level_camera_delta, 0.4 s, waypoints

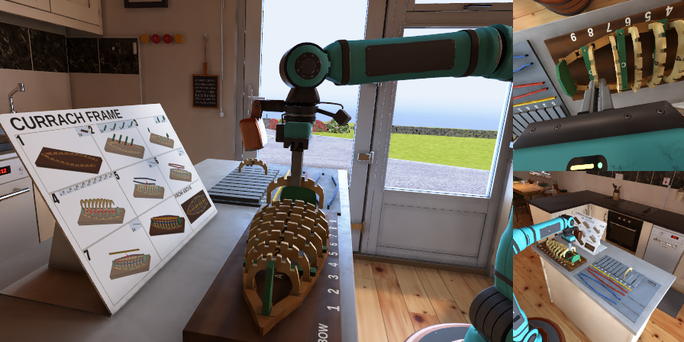R 89 181 695, 0 100 0, -21 0 -98, 5. Camera 309, 1 23 97, 100 -3 0

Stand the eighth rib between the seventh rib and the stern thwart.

R501522498499500500495
